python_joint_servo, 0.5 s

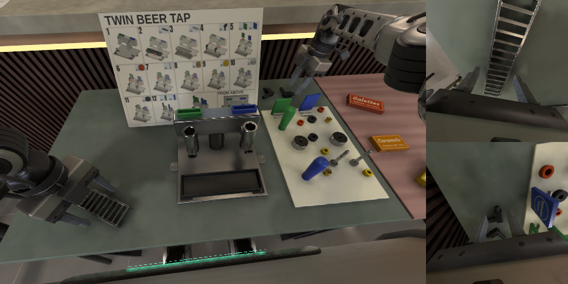R joints 87 28 -112 24 -59 80 -103, 596 -357 36, -2 18 -98, -100 -10 0, 42. L joints 75 81 -99 139 -101 72 -59, 248 248 21, -8 -15 -99, 88 -47 0, 72. Torso joints 332. Base. Head -6 55. Camera 112 -8 428, 57 -6 -82, -10 -99 0
right.servo_j([1.512, 0.494, -1.957, 0.422, -1.032, 1.393, -1.802])
right.gripper.move(0.042)
left.servo_j([1.313, 1.415, -1.728, 2.434, -1.764, 1.250, -1.035])
left.gripper.move(0.072)
torso.move(0.332)
base.move(0.000, 0.000, 0.000)
head.move(-0.105, 0.961)

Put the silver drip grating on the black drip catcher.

left.servo_j([1.313, 1.415, -1.728, 2.431, -1.763, 1.250, -1.047])
left.gripper.move(0.044)
head.move(-0.108, 0.960)
